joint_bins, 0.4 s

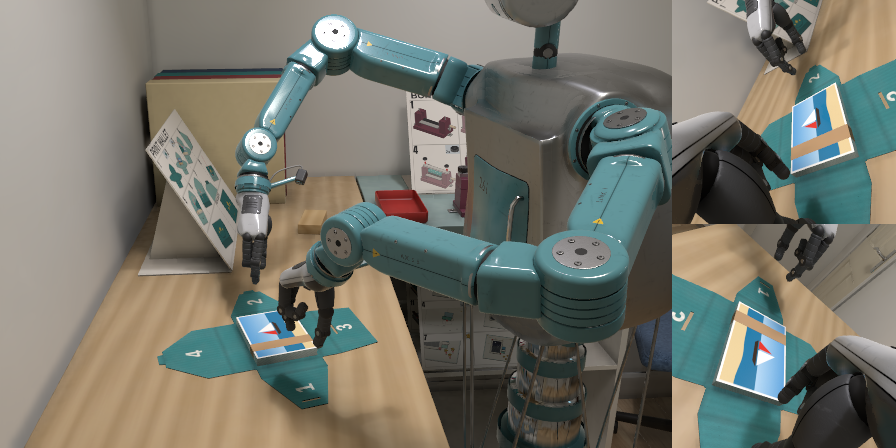R joints 121 27 -145 89 -17 24 114, 531 -134 78, -1 -3 -100, 32 95 -3, 28, tips 15 17 125, 15 76 126, 7 44 75. L joints 74 49 -74 106 79 -51 -6, 502 131 89, 3 -6 -100, -51 86 -7, 27, tips 15 -18 124, 15 -76 125, 6 -43 74. Torso joints 300. Base. Camera 685 1042 590, -23 -91 -34, -97 25 0

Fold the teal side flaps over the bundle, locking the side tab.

83 188 181 123 95 142 103 74 128 128 128 128 128 128 128 128 128 98 158 136 129 159 178 75 72 128 128 128 128 128 128 128 128 128 128 128 128 128
